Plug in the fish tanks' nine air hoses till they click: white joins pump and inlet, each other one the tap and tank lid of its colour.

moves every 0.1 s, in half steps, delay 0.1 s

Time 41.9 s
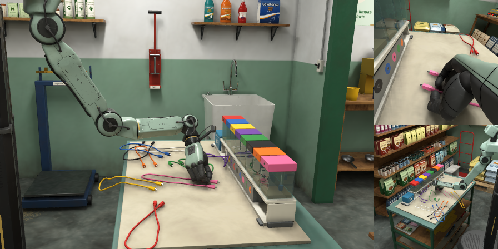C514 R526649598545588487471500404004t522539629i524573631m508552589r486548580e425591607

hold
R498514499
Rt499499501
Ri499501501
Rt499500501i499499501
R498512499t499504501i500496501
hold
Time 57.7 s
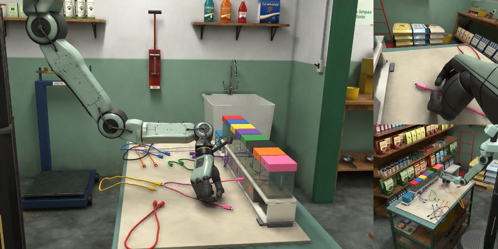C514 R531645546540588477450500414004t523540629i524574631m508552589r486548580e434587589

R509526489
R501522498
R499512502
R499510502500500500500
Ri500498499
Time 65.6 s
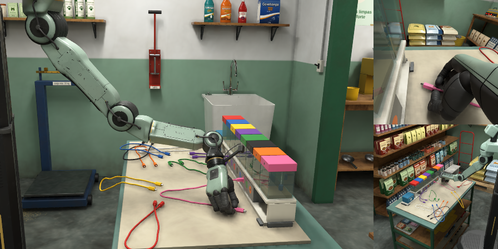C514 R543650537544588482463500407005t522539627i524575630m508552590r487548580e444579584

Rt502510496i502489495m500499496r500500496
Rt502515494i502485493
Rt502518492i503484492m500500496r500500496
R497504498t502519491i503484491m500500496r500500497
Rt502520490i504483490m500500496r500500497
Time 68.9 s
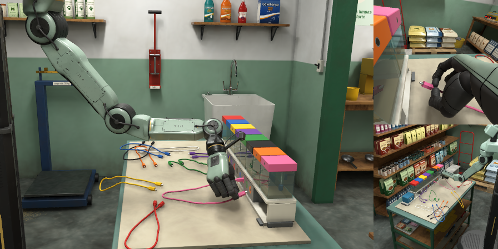C514 R543637537543589483464499407000t523547629i530565631m508555575r486553567e441582584

R506420461499476527500
R506408454499470533500t501516491i497486491m500499501r500499500
R506408451501466534500t502518489i498483489
R511414455502464530500t503521487i500481487
R520420459500466526500t505523485i503478484
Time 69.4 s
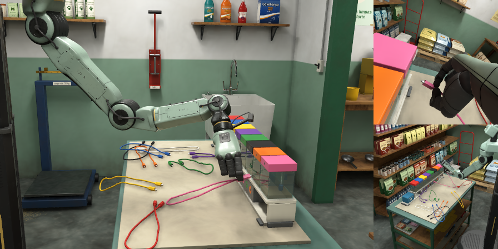C514 R544615526521597491490493401000t521548629i526565631m508554575r486552567e446577578

R525442472499474520500
R527474491t505521487i504480486
R522496502t504517490i503484490m500501499r500501499
R510500503t504514492i503486492
hold
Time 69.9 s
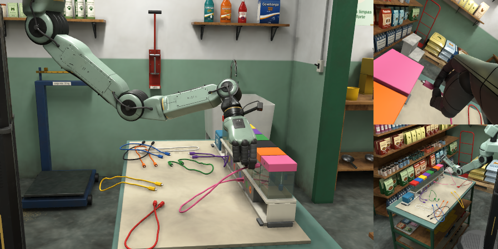C514 R550605522511599494506493400000t521548629i526565631m508554575r486552566e454567573

Rr500499501
Rm500499501
R502500504i503486491
R506496512
R504496514
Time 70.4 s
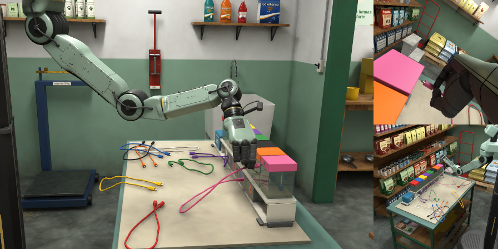C514 R550605522511599494506493400000t520548629i525565631m508554575r486552567e454567573

R502498507
hold
hold
R504498501
R509498502
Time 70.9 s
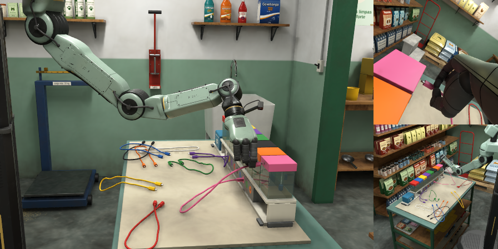C514 R551605523511599494506493400000t521548629i525565632m508554576r486552567e455566574

R512498502
R512498502
Rt504516491i503484490
Rt504519489i503482488
Rt505521486i504479486
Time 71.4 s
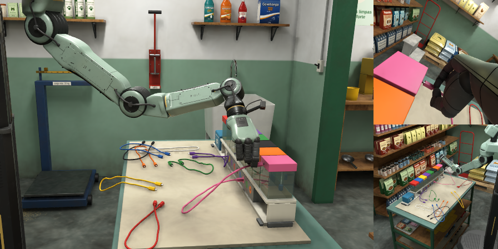C514 R552604524511599494506493400000t520548629i525565632m508554576r486552567e457564574

Rt506524484i505477483
Rt507528480i506474479
R506496502t507529479i506473478
hold
R506494502501498493500
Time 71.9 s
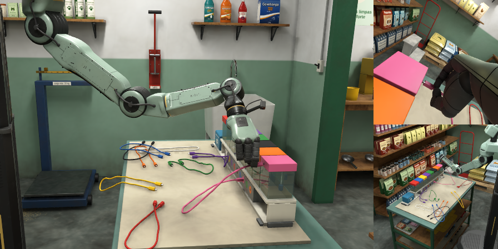C514 R552604524511599494506493400000t520548629i525565632m508554576r486552567e457564574

R506494502501498483500
R504496501500498474500
R503496500501496470500
R502496501502496468500
R506494502501498473500
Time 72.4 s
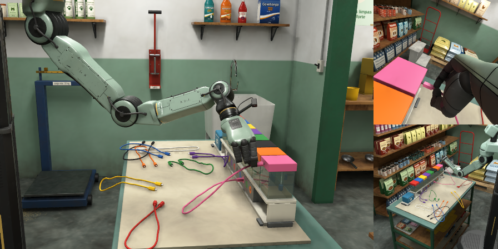C514 R553604524530595495507493400000t520548629i525566632m508554576r486552567e449573574

R524488509501500483500
R540480511
hold
R513492506
R493498502
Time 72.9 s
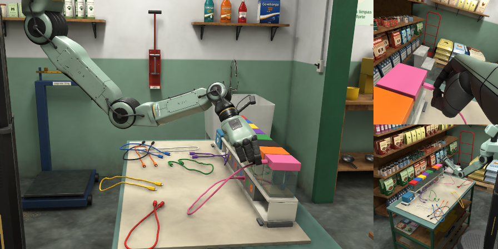C514 R557603524539592496506493400000t519548629i525566632m508554576r486552567e448574574

R489496501500498497500
R498492503
hold
hold
hold
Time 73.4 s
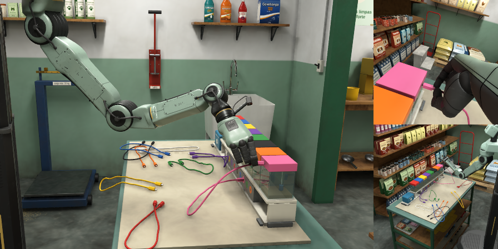C514 R554603524539592496506493400000t518548629i525566632m508554576r486552567e445577575

hold
Ri507471478
R509494505
hold
hold
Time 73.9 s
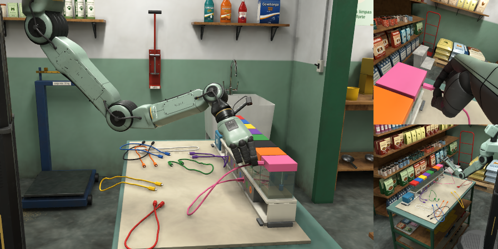C514 R554603524539592496506493400000t519549630i525566632m508554576r486552567e445577575

hold
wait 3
R505496504
R505498504
R524492509
R544486512
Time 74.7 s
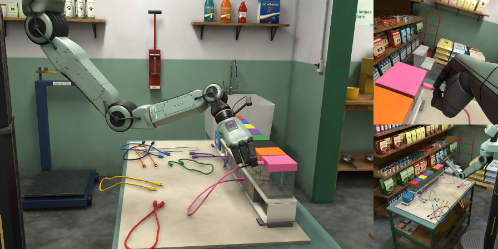C514 R554604524539592496506493400000t519548630i525565632m508554576r486552567e445577575

R534486512
R509494507
R493500502
R490498502
hold
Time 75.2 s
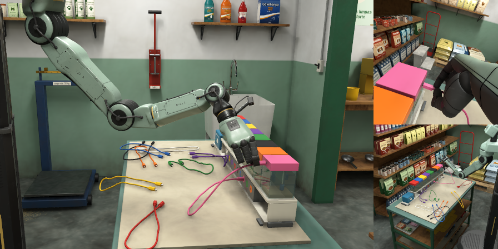C514 R555603524539592496506493400000t518548630i525565632m508554576r486552567e446576575

hold
hold
hold
R503494505
R505492507
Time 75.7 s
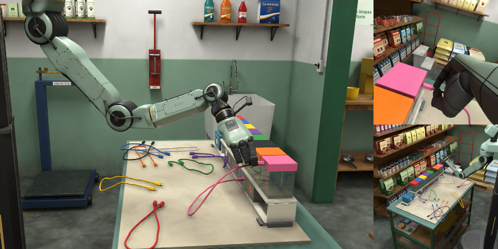C514 R554603524539592496506493400000t518548630i525565632m508554576r486552567e445577575

R527488511
R549482516
R536484513
R508496506504498498500
R496504502524498502500
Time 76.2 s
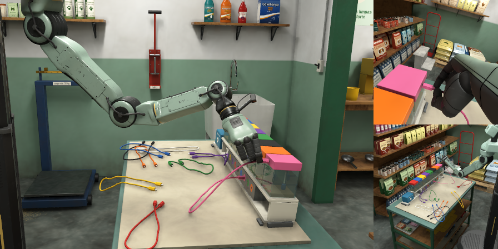C514 R557601525539592496506494400000t518549630i524566632m508554576r486552567e448574575

R504496501546498501500t509529478i507471476
R510492500559498503500
R513494500565498506500
R516494500565496506500
R514494501560496505500
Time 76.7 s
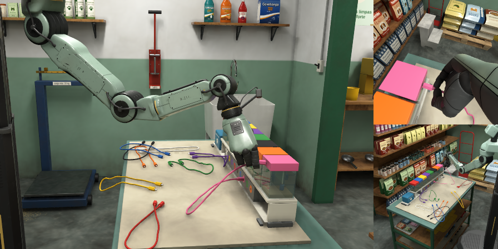C514 R555602525535585539504541409000t518549630i524566632m508554576r486552567e452566563

R512490504521498499500
R510488510471498495500
R512488514442498492500
R513488516433498490500
R512490514435498489500
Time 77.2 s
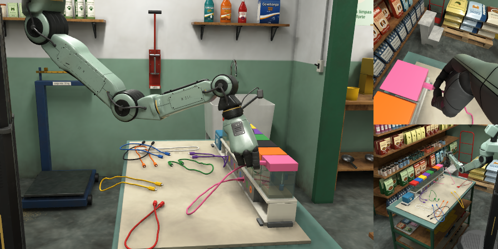C514 R555603525534589531505531405000t518549630i524566633m508554576r486552567e453565562

R510490513438498488500
R505490509455498492500
R499492507479498494500
R501490506
hold
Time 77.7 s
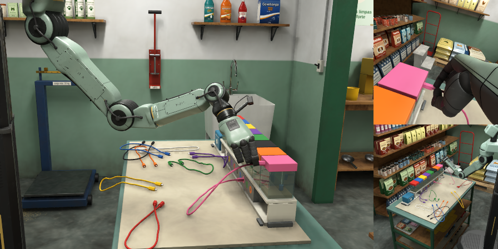C514 R555603525539592497506494400000t518549630i524566633m508554576r486552567e446576575

R501490506
hold
Rt509529478
R502492504t508525481i506474479m500500502r500500501
R502498501t506511491i503487489m500499506r501498506
R502500501t504495498i500502496m500501509r501497511
R500498503t503490500i499507498m500499511
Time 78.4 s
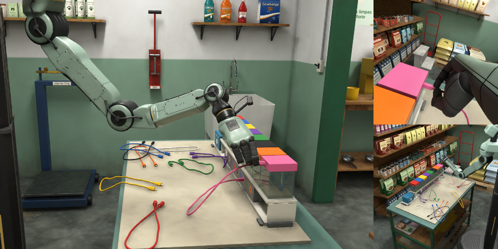C514 R555603524539592497506494400000t519549630i526566633m508553578r486551569e445577575

R498492503t502490500i498507499r500499506
R492494501t500494501i498506501m500499504
R478488498i499502500
R458482495
R445480495t500501500i500499500
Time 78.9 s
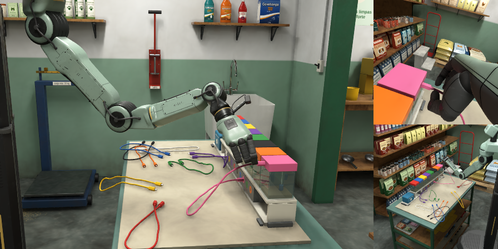C514 R553602525540592496507493400005t522539629i524574631m508552589r487548579e443578575

R444480496
R460486499
R483494499
hold
hold
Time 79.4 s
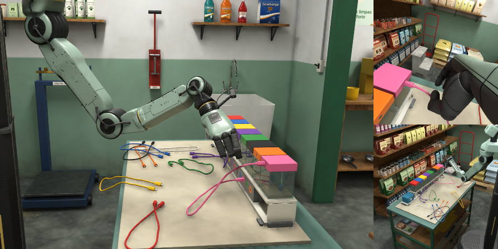C514 R541597524540591496507493400004t522540629i524573631m508552589r487548579e436584575

hold
R497494500
R499480502e500482500
R500464500e500464500
R501452498e503456500
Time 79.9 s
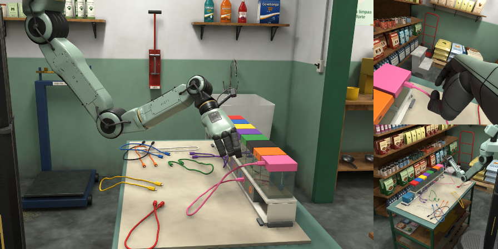C514 R541596524540592496507493400004t522540629i524573631m508552589r487548579e436583575

R500454500e503458500
R500456500e503458500
R500458500e500460500
R500460500e500460500
R500468500e497462500
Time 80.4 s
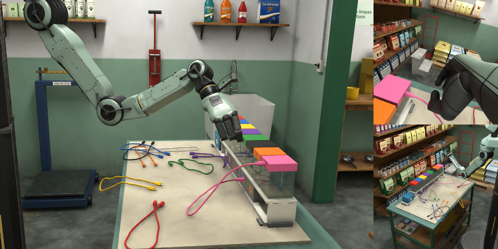C514 R541583524540592496506493400004t522540629i524573631m508552589r487548579e437571575

R500484500e496474502
hold
hold
hold
hold
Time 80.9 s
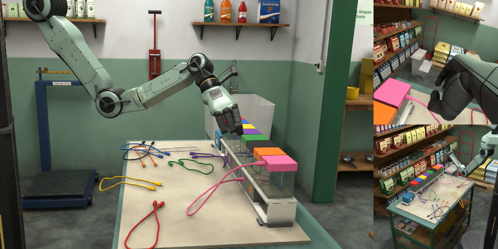C514 R541579524540592496507493400004t522540629i524573631m508552589r487548579e436565575

R497504513497492510500
R493510528494482521500
R488520550491466537500
R483530569488452550500
R482536580488444557500
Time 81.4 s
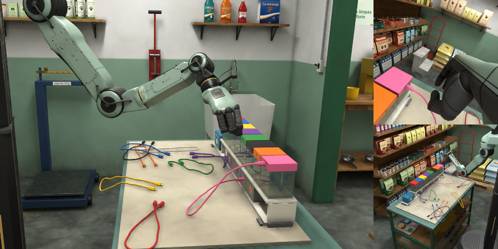C514 R539582530525597497522491403004t522540629i524573631m508552589r487548579e437565577

R479538583489440558500
R478536582491438557500
R478536582493436556500
R477536584495434555500
R474538584495432555500
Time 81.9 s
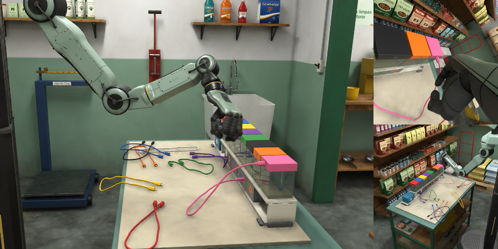C514 R531592552475596486573509432004t522540629i524573631m508552589r487548579e440564584

R472538583496432553500
R472536583498432550500
R471536582501430550500
R467536579501430550500
R467536579502430548500
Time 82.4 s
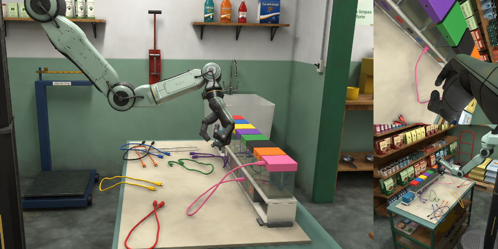C514 R522602574451574455586549487004t522540629i524573631m508552589r487548579e442562594

R465536579504430547500
R465534579504430547500
R463534578505430548500
R462534577507430546500
R459534577507430546500
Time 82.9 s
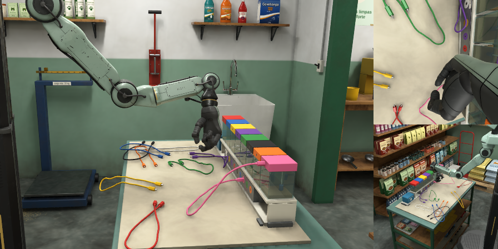C514 R513611595463554425545581537004t522540629i524573631m508552589r487548579e441561605

R457534579508430547500
R459532577508430547500
R458530574509430546500
R457530573509430546500
R458528572512430546500
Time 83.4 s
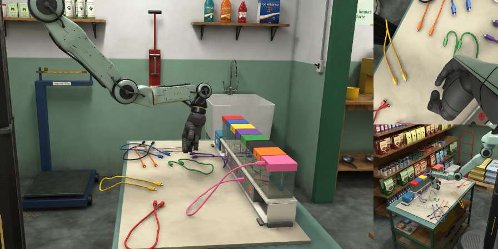C514 R503620616497550413474583549004t522540629i524573631m508552589r487548579e439560617

R461528571512430546500
R463528568513430544500
R463526568515430542500
R465524569516428544500
R465526569516428544500
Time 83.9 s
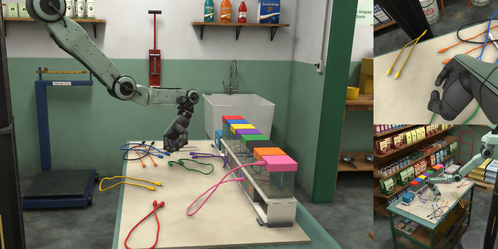C514 R493628636529565430418555517004t522540629i524573631m508552589r487548579e434559628

R463528568516430544500
R461528568516430544500
R462528564516434541500
R462528557514442537500
R473526537508462525500
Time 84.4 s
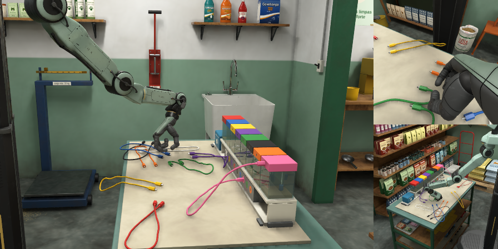C514 R483637657534587464410519461004t522540629i524573631m508552589r487548579e430556639

R486522517506482512500
R496514505503494505500
R500506500502498501500
hold
hold
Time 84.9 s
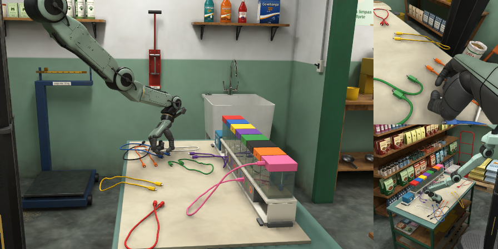C514 R478642662529592474417510445004t522540629i524573631m508552589r487548579e430553643

R508500478
R515504456
R518514448
R519520451500498500500
R514526463
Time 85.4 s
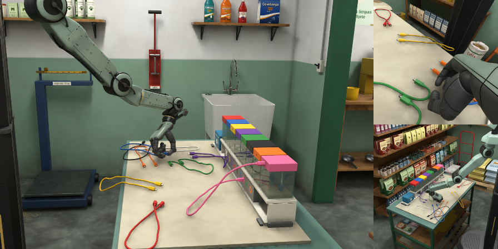C514 R481644655528592474417510445004t522540629i524573631m508552589r487548579e429557637

R509532476
R505528491
R500520497
R500512500501500498500
hold
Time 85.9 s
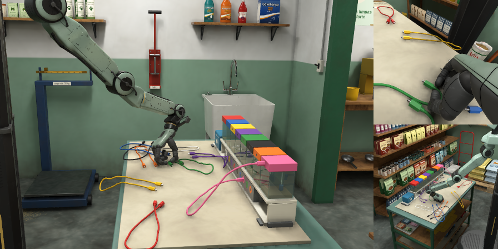C514 R483650649528592474418510444004t522540629i524573629m508552589r487548579e432556636

hold
R502508501t500503500i500499502
Rt500504500i500497502
Rt500504500
Rt500504500
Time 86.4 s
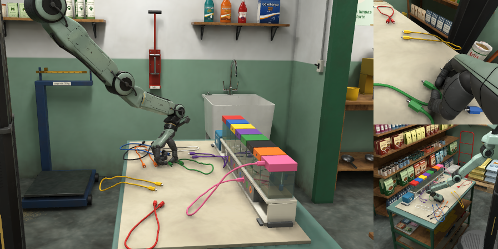C514 R483650649529592474418510444001t522542629i524572629m508552589r487548579e432556636

Rt500504499i500497501
Ri500497501
Rt500504500
R506508502i500497501
Rt500504500i500501501
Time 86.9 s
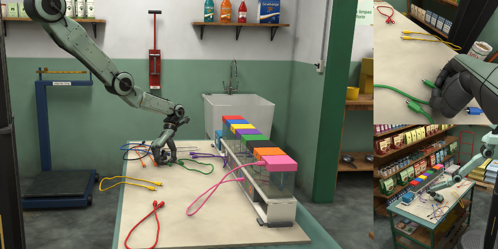C514 R483650649528592474418510444000t522547629i525570630m508552589r487548579e432556636

Rt500504500
Rt500504500
Rt500504500i499501501
Rt500504500
R501508498t500504500i499501501
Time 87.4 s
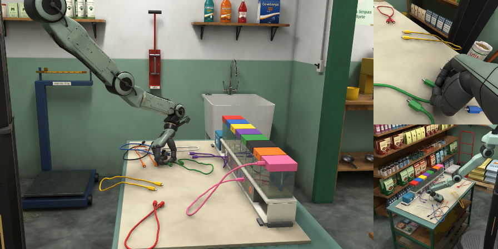C514 R483650649529592474418510444000t522550629i524573630m508552589r487548579e432556636

R500502500t501503497i501497499m500500499r500500499
R500492500i501496499m500500498r500500498
R500474500
R500460500i500497499m500500498r500501498
R498470499m500500498
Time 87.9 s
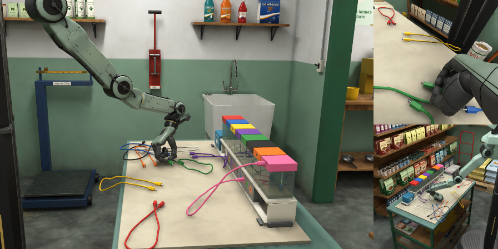C514 R484646649529592475418510444000t523551628i525572630m508552587r487548578e430559634

hold
Rt500503499
hold
R500498500
R504488495499508494500
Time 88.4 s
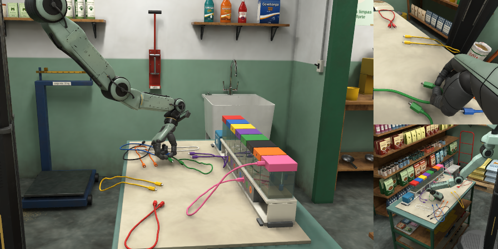C514 R484643649529592475418510444000t522551628i524572630m508552586r487549577e428561632

R509478489497518488500
R520474478494536475500
R529474467492556465500
R532474459491566460500i500497499
R534474458492570455500t501504498r500500499
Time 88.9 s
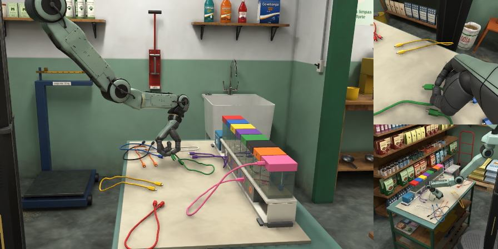C514 R489637643537583459408528474000t522551628i524572630m508552586r487549577e429562629

R534476458493570454500i501496498m500500499
R534476458493570454500t501505497i501495498
R535480459496570453500r500500499
R537482458499570453500t501506497i501494498m500500499
R539482454501570454500t501507496i501494497
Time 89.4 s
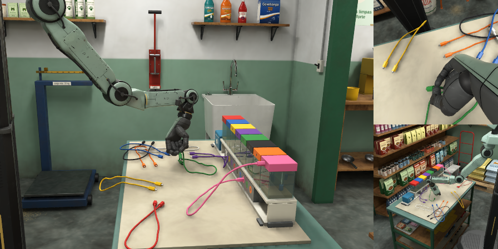C514 R498629630531565430431566530000t522551628i524572630m508552585r487549575e431564622

R539484454501570454500t501508496i501493497
R539484454503568454500t501508495r500500499
R539482454505568453500t501509495i501492496m500500499
R537482453505570455500t502510494i502491496
R539484452507570457500
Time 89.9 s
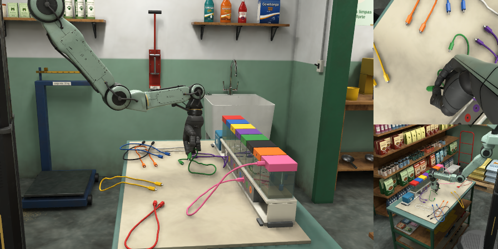C514 R508624617505559419497581559000t522551629i524571630m508552584r487549574e432566613

R539482452509570456500t502511493i502490495
R537482450511570455500t502512493m500500499r500500499
R537484450512570456500i501489495
R537484450515568458500t503513492i502489494
R537484450518568458500t503513492i502489494
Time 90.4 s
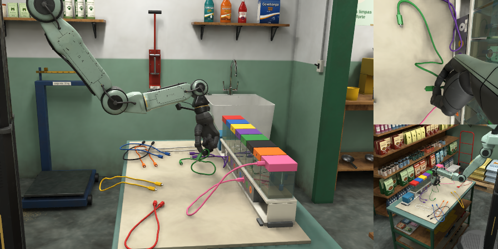C514 R518620603479571432566561544000t521552629i524570630m508552582r487549573e431569605

R536486452521570458500
R534486451524568458500t503513492i502488494m500500499
R534486451525566459500r500501499
R533488452528566461500t503514491
R532492454531566461500t503515491i502487493
